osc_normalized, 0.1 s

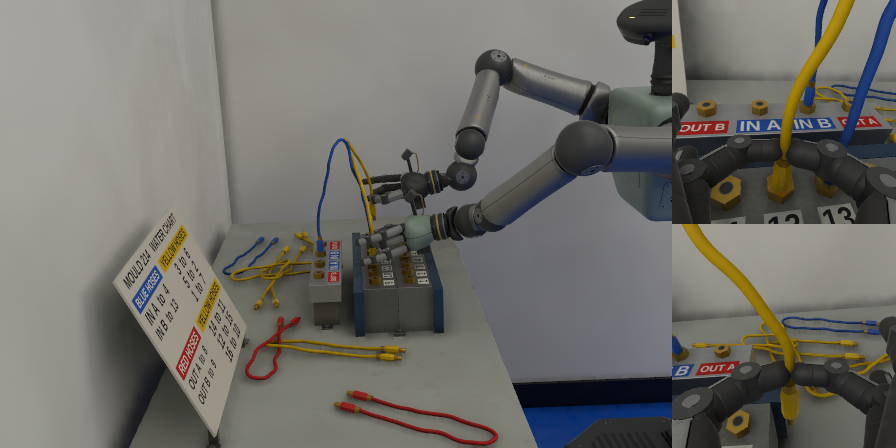R 733 -84 187, 98 -2 -20, -2 -100 1, 0, tips 0 -4 130, 23 78 145, 0 13 129, -23 77 146. L 742 143 152, 97 -17 -20, -17 -99 1, 1, tips 0 10 128, 23 -77 145, 0 -8 130, -23 -78 145. Base. Camera 766 1856 726, 3 -95 -30, -100 -1 -5

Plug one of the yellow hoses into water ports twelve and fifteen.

[0.003, 0.001, -0.002, 0.000, 0.000, 0.000, 1.00, 0.000, 0.000, 0.000, 0.000, 0.000, 0.000, 0.000, 0.000, 0.000, 0.000, 0.000, 0.000, 0.002, 0.002, 0.024, 0.000, 0.000, 0.000, 1.00, 0.000, 0.047, 0.032, 0.000, -0.042, -0.025, 0.000, -0.065, 0.050, 0.000, -0.053, -0.031, 0.000, 0.000, 0.000]
